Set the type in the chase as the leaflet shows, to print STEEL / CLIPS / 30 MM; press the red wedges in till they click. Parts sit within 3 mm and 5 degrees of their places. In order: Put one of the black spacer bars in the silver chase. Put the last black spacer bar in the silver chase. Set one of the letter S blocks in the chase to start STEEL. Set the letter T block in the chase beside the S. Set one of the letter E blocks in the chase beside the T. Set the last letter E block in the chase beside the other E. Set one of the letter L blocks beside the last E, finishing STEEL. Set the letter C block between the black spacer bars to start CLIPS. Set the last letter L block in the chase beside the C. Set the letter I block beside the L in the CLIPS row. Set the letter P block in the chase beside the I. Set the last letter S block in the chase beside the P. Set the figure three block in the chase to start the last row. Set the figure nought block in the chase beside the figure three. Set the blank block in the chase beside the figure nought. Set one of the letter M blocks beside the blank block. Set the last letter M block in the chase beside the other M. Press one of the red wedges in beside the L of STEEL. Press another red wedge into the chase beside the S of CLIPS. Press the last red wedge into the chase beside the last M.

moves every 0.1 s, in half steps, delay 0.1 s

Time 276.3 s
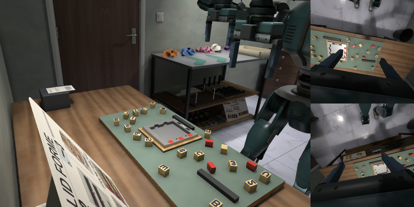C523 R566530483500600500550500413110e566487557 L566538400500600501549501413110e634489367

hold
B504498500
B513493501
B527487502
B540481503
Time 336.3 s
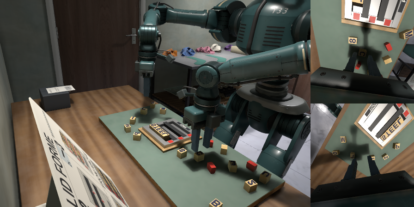C523 R494576451500600500501500400032e503504521 L536592386500600500587500549032e598511351

R454500611502426501500e520498592 L500500500
R456500606502428501500e524498584
R461500592502436501500e524500571
R470502570503452499500
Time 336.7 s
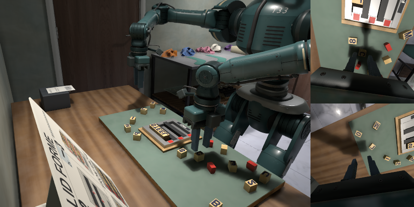C523 R485575473500600500550500413032e507505541 L536591386499600500587500549032e598511351

R481502542503470499500
R491500518500486500500
hold
hold
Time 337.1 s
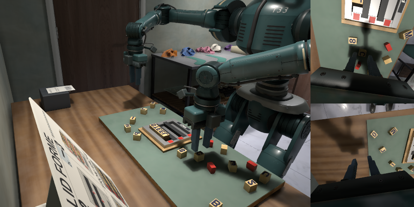C523 R481576481500600501565500424032e509505548 L536592386500600500587500549032e598511351

R500500500
hold
L500502500
L501508498
L501516498
L501524498500502500500
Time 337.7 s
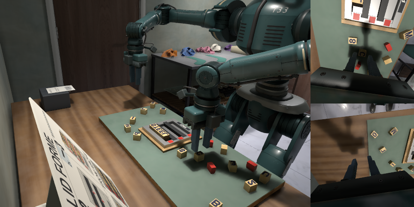C523 R481576481500600501565501424032e510505549 L536592386500600500587500549032e598511351

L503524499
L503520499
L500512500
hold
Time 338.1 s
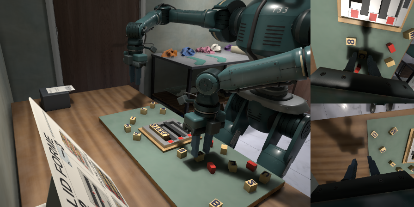C523 R481576481500600501565501424032e510505549 L536597385500600500588500548032e598514352

hold
L500500500500500500482
hold
hold
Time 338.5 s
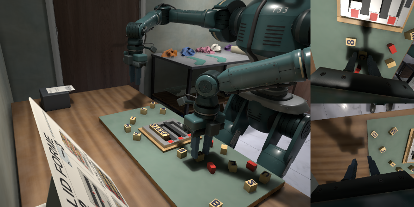C523 R481576481500600501565501424032e510505549 L536597386500600500588500548030e597514352

hold
hold
hold
L500494500
L500486500
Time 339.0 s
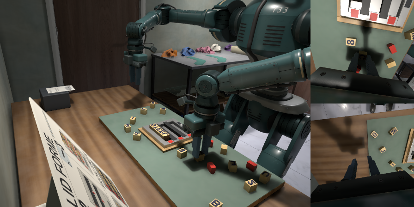C523 R481576481500600501565501424032e510505549 L536597386500600500588500548023e597514352

L500468500
L497454501
L492454512
L483464527500498500500
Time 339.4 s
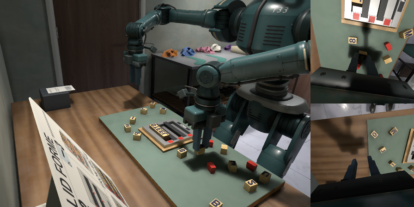C523 R481576481500600501565501424032e510505549 L536590386499600500588500548023e598511351

L469480556500496500500
L454492580500496500500
L444500595500496500500
L440500602500496500500
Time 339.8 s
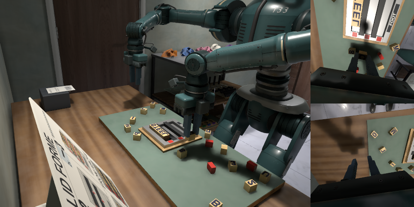C523 R481576481500600501565501424032e510505549 L529586398500600500586500550023e591510356

L438500606502496501500
L439502604501496503500
L446506591499496502500
L455508578499496502500
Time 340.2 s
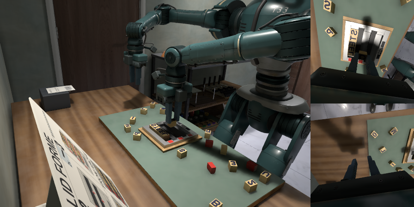C523 R481576481500600501565501424032e510505549 L516587420500600501585500553023e575513372

L471510551
L484510526
L494508508
hold
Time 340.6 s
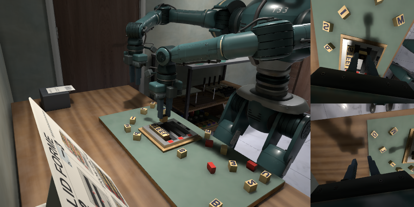C523 R481576481500600501565501424032e510505549 L511589429499600500584500554023e569515384

hold
L500500500
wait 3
L500504500
L500508500500498500500
L502514501
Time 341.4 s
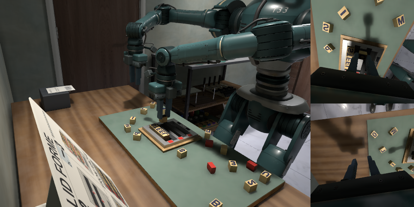C523 R481576481500600501565501424032e510505549 L511589429499600500584500554023e569516384

L502518501
L500518500
L500514500
L500512500
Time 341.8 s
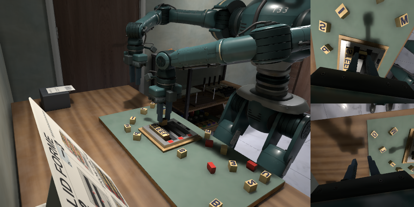C523 R481576481500600501565501424032e510505549 L511593429499600500584500555023e569518385

L499510502
L497510501
L499510502
L500508500
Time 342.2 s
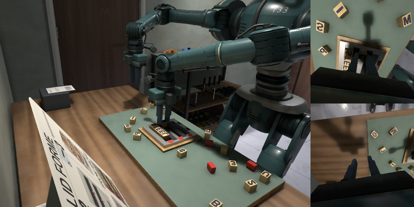C523 R481576481500600501565501424032e510505549 L511595429499600500584500555023e569519385

L500504500
hold
L500502500
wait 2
L500502500500500500510
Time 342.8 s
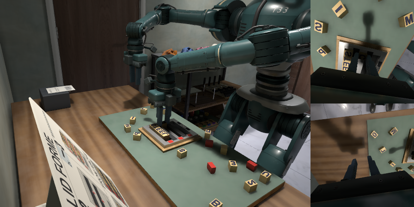C523 R481576481500600501565501424032e510505549 L511596429499600500584501555023e569520386

L500502500500500500509
hold
hold
L500496500
L500490500
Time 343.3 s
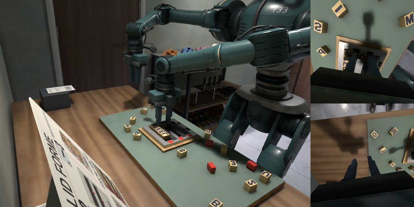C523 R481576481500600501565501424032e510505549 L511596429499600500584501555032e569520386

L500476500
L500460500e498470495
R502502496500498500500 L503450495500498500500
R506508489500494500500 L512452486500494500500
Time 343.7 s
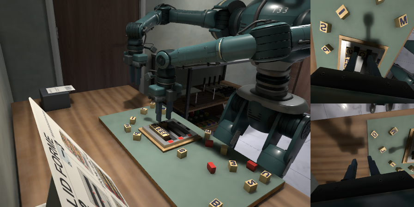C523 R481576481500600501565501424032e510505549 L511590429499600500584501555032e569517385

R517524471500482500500 L528464467500486500500
R532548447500466500500 L548482442500474500500
R541564429502454501500 L566496421501466498500
R545568422502450501500e475518426 L576500411501462498500
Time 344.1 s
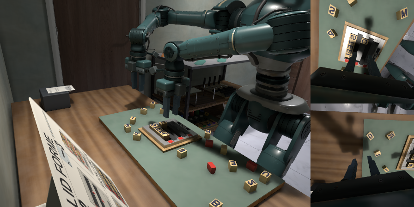C523 R486583473500600501577501437032e508507544 L518584421499600500575501566032e573511376

R538554436500458500500e483518437 L580500406501458498500
R523536460498474499500e491512461 L584500404500456500500
R512516481498488499500e497506485 L583500406501458498500
Re499506493 L583500406501458498500
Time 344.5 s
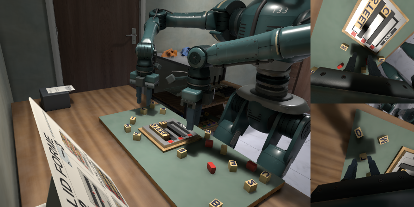C523 R492592462500600501591501458032e504511532 L535584401498600500553500585032e589508358

R501500498 L582500403501458498500
L581500405500458500500
L577502412499460497500
L568500421499464497500
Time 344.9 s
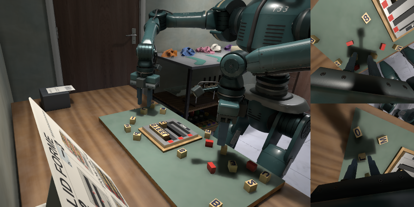C523 R493593461500600501591500459032e504512531 L551584382498600501525500597032e611506345

L552500439499474497500
L531502462500484500500
L513502484500492500500
L505500496
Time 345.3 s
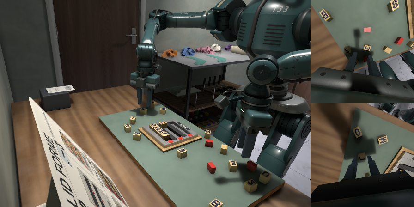C523 R493593461500600501591500459032e504512531 L560584371499600501509499600032e626506341

hold
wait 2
R500506500
R501512503
R501520503
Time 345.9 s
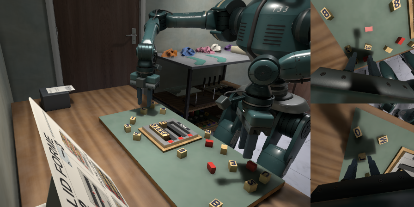C523 R493593461500600501591500459032e504512531 L561584370499600501508499600032e627506341

R499524502
R500522500
R501516498
R501508498
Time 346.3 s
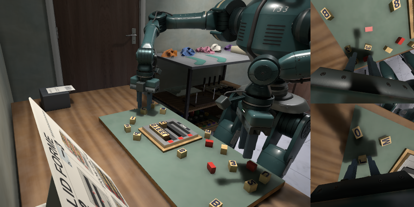C523 R493597462500600501591500459032e504514530 L561584370499600501508499600032e627506341

R500504500
hold
R499500502500500500482
hold
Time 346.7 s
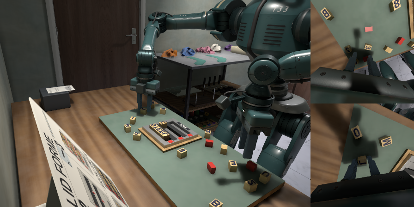C523 R493599461500600501591500459032e504514530 L561584371499600501508499600032e627506341

R500500500
hold
hold
hold
R500494500
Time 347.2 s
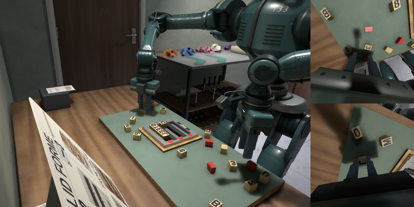C523 R493598462500600501591500459023e504514530 L561584371499600501508499600032e627506341

R500486500
R500468500
R501454498500502500500
R505454491500512500500
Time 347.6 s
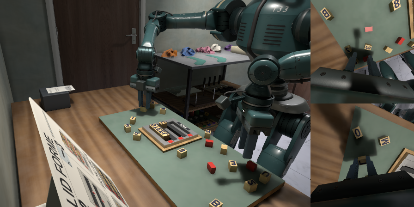C523 R493594462500600500591500459023e504513531 L561584371499600501508499600032e627506341

R508464484500526500500
R518480469500550500500
R526492455500574500500e493494458
R533500445500588500500e493498449
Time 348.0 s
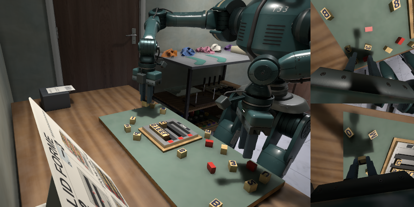C523 R496588457500600501577501437023e504510529 L561584371499600501508499600032e627506341

R533500441500596500500e494502443 Le500496500
R534498439498598499500e496504442
R533500441498598499500
R536500440498598499500
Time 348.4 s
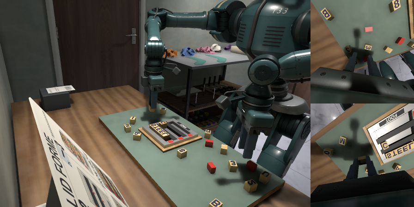C523 R502588445501600501520501402023e502510518 L561584371499600501508499600032e627506341

R536500440500600500500
R536502440499600502500
R533504441499598502500
R530506446497588501500
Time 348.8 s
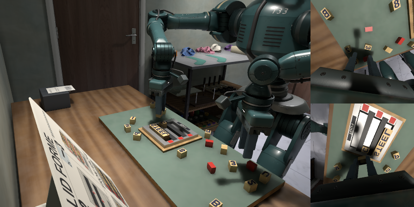C523 R510588433501600501452501412023e503512506 L561584371499600501508499600032e627506341

R526508455498574499500
R517510471498550499500
R508510484500528500500
hold
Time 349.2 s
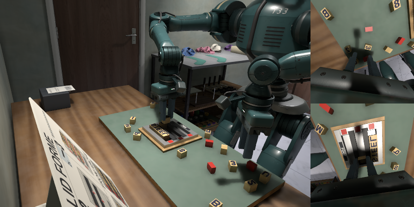C523 R514590424501600500418501443023e505514497 L561584370499600501508499600032e627506341

R501504498500504500500
hold
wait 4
R499502502
R499506502499500502500
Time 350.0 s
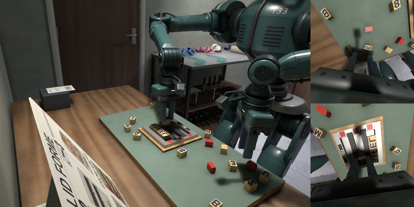C523 R515590424501600500416501445023e505515496 L561584371499600501508499600032e627506341

R502514501
R502518501
R500516500
R497514501
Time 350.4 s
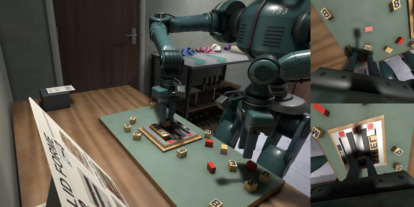C523 R515593424500600500416500445023e505516496 L561584371499600501508499600032e627506341

R499512502
R499512502
R499510502
R499510502
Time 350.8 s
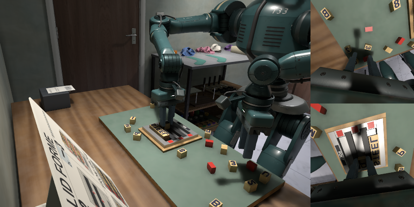C523 R515595424500600500416500445023e505517496 L561584371499600501508499600032e627506341

R500508500
hold
R498502499
hold
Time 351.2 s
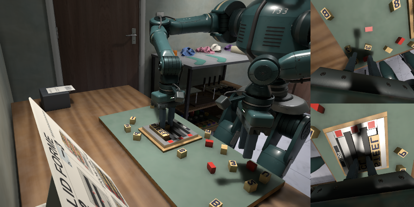C523 R515597424500600500416500445023e505518496 L561584371499600501508499600032e627506341

hold
hold
R499500502500500500510
R499500502500500500509
hold
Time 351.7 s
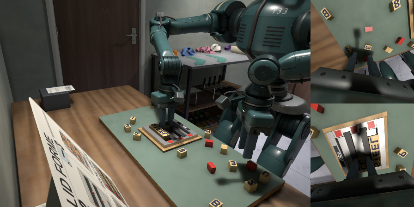C523 R514597424501600500416500446026e505518496 L561584370499600501508499600032e627506341

hold
R501496498
R501490498
R500478500
